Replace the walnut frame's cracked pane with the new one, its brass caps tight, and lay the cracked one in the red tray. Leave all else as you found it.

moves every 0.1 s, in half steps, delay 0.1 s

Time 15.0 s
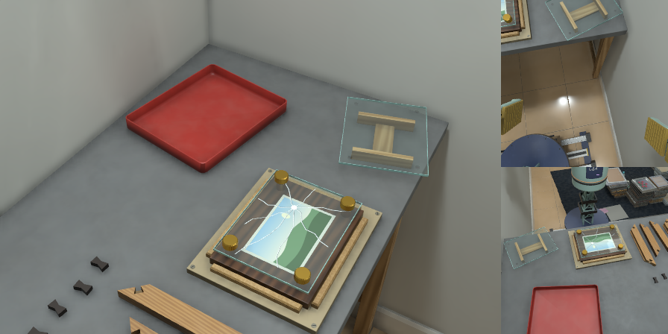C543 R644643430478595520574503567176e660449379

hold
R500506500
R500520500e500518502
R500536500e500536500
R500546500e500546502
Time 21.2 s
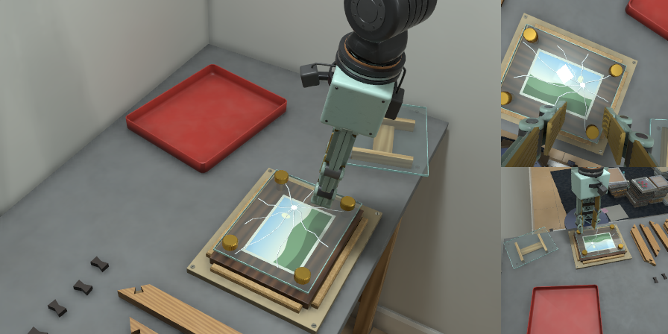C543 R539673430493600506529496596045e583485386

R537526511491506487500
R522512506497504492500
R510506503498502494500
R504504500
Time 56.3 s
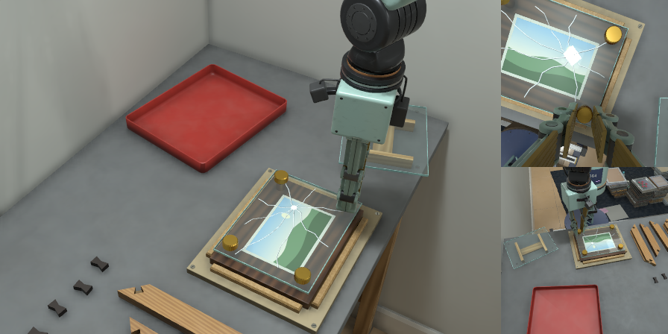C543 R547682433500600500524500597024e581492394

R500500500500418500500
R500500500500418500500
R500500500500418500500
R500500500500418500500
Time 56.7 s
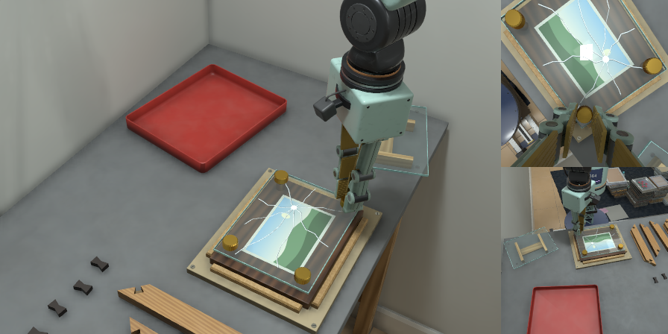C543 R547682433500600500456500590024e581492394

R500500500500418500500
R500500500500418500500
R500500500500418500500
R500500500500418500500
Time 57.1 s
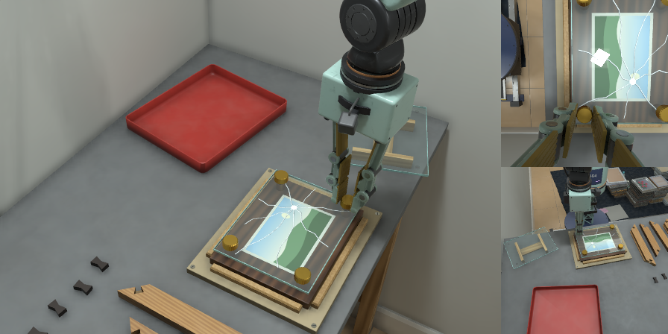C543 R547682433500600500412500548024e581492393

R500500500500418500500
R500500500500418500500
R500500500500418500500
R500500500500418500500
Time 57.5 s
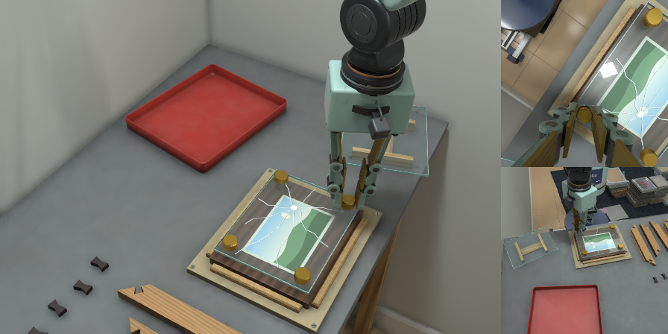C543 R547682433500600500400500496024e581492393

R500500500498418500500
R500500500498418500500
R500500500500418500500
R500500500502418502500
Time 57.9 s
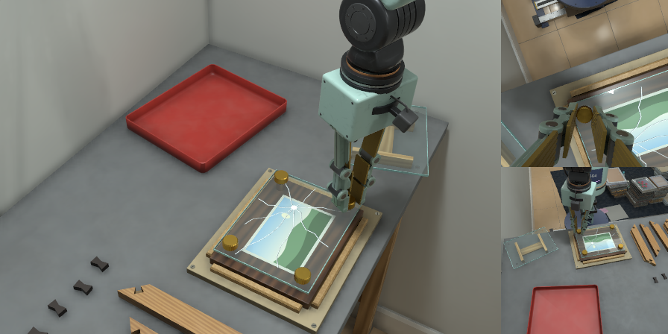C543 R547682433501600499426500433024e581492393

R500500500500418502500
R500500500498418498500
R500500500500418498500
R500500500500418500500
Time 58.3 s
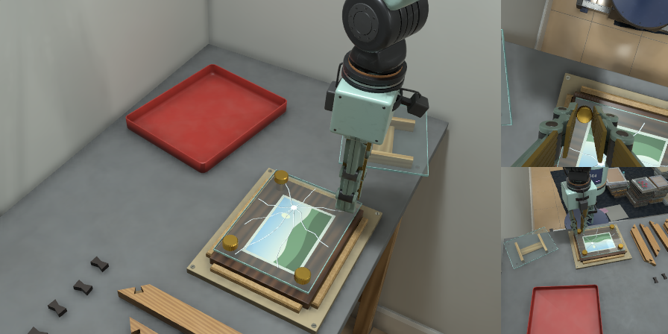C543 R547682433500600500471500404024e581492394

R500500500500418502500
R500500500500418500500
R500500500500418498500
R500500500500418500500
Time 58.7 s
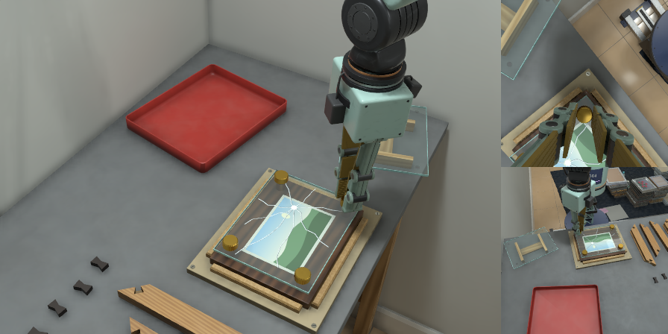C543 R547682433500600500539500408024e581492393

R500500500500418502500
R500500500500418500500
R500500500500418498500
R500500500500418500500
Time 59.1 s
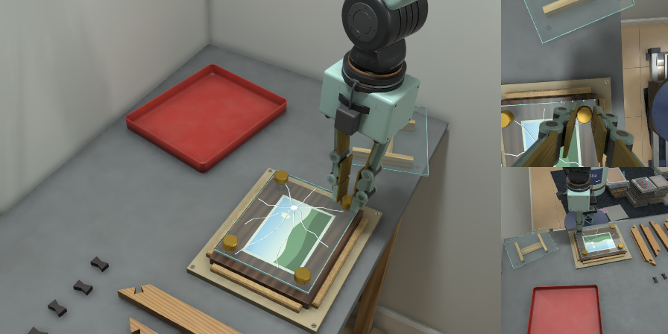C543 R547682433500600500585500447024e581492393

R500500500500418500500
R500500500500418500500
R500500500500424500500
R500498500500452500500
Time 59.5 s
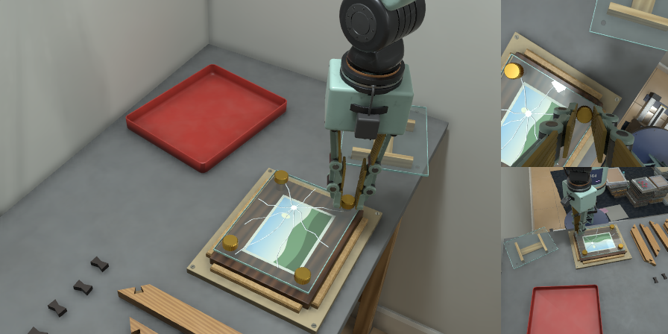C543 R547682433501600500600499505024e581492393

R500494500
R500492500
R500492500
R500494500
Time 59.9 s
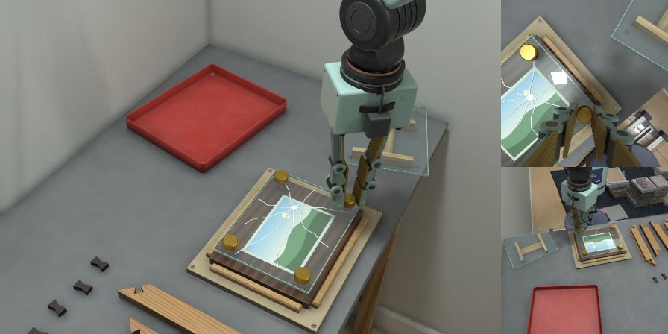C543 R547681433500600500598500519024e581491393

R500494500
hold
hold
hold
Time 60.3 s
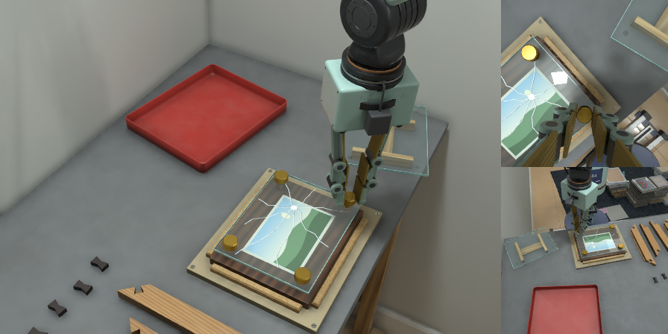C543 R547680433501600500598499519024e582490392

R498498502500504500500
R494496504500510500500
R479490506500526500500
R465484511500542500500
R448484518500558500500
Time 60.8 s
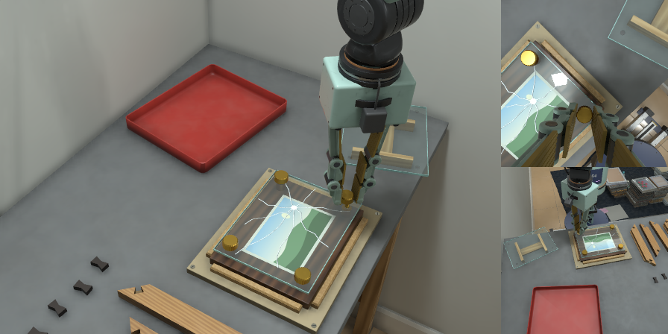C543 R545679434500600500600500510025e581490392

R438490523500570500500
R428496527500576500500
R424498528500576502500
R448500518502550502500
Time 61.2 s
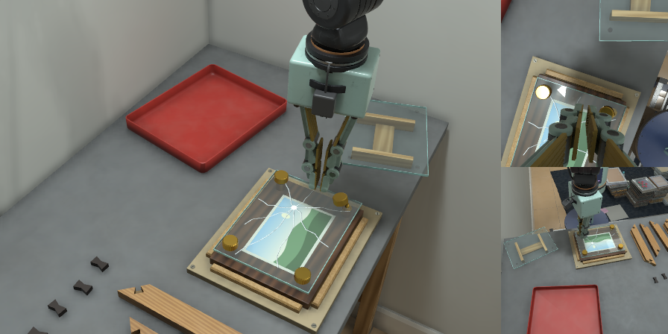C543 R530676439501600499589499455000e574495392

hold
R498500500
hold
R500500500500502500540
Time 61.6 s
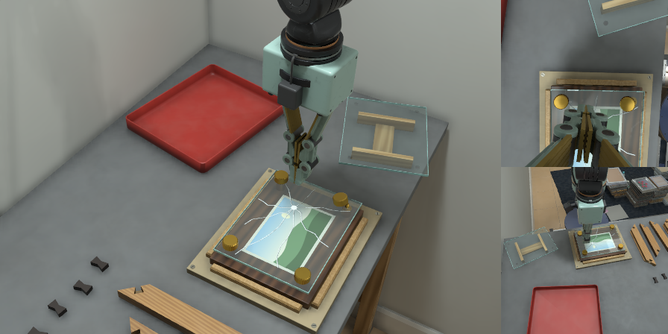C543 R525676441501600500581499442000e573496392

R502500498498504498540
R504502498498510498540
R510502497498526496540
R514500495497542492536
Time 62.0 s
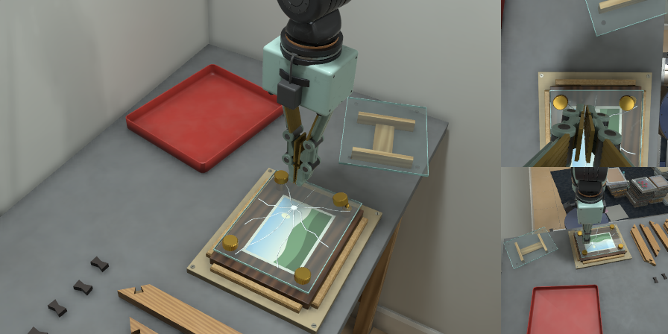C543 R526676441502600499577498437015e573496392

R521500494497558488500
R525502494497570484500
R527502492499574482500
R527502492500576480500
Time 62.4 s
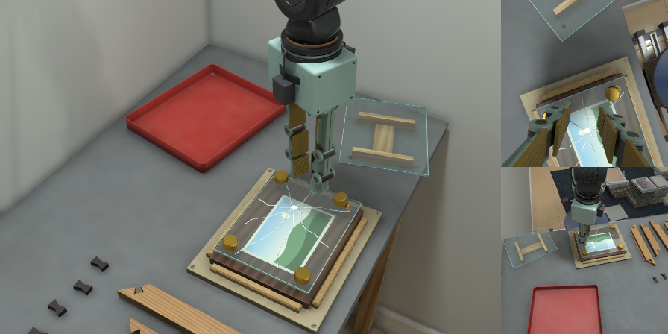C543 R531676439509599494541491409044e572498394

R527500492502576480500
R527502492504574478500
R527502492506572476500
R525502492508568477500
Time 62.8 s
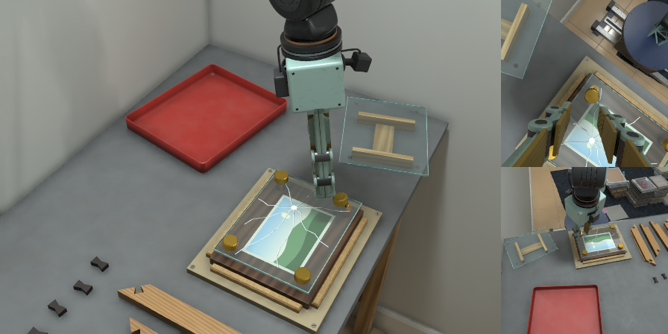C543 R536677438517598489492490401044e571500395

R521500494507556481500
R514500495505540486500
R508502499503522492500
R504502498500510496500
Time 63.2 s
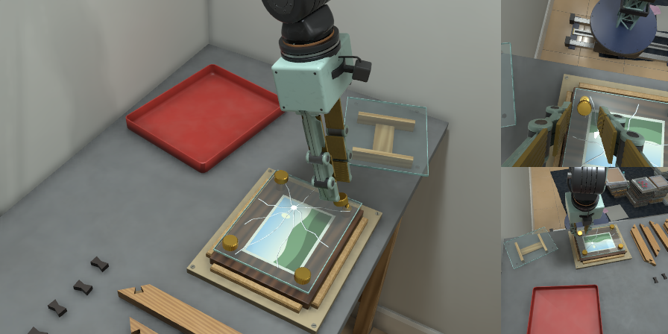C543 R540677436525596484449499414044e570503397

hold
R500500500500500498500
hold
hold
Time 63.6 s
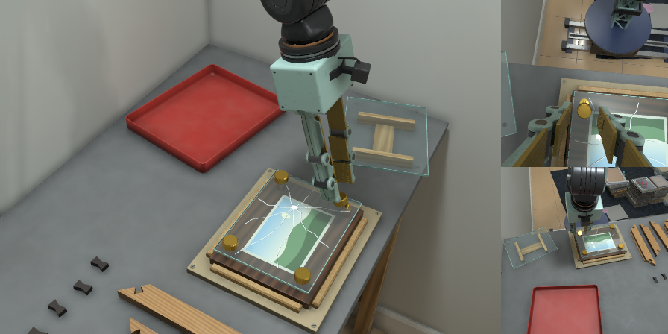C543 R541677436526595484447500415044e569503398

R502504500
R502508498
R504514496
R504520496
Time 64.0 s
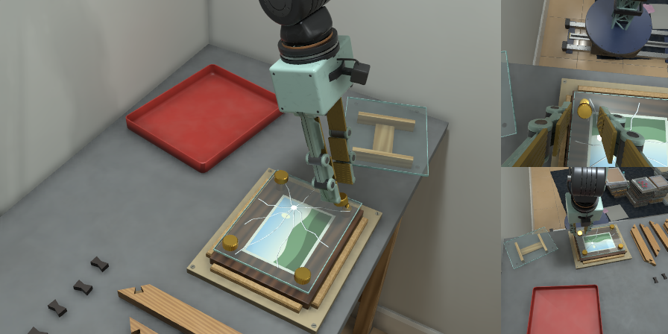C543 R541678436526595484447500415044e569504398

R504522498
R504518498
R504510498
R502506498500500500460
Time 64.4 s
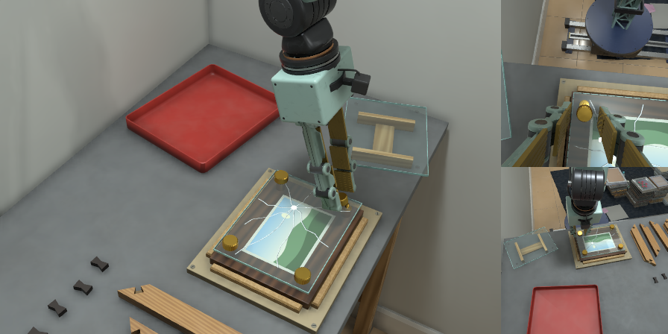C543 R542682435526595484447500415044e568506399

R500502500500500500460
R500500500500500500460
R500500500500500500466
hold
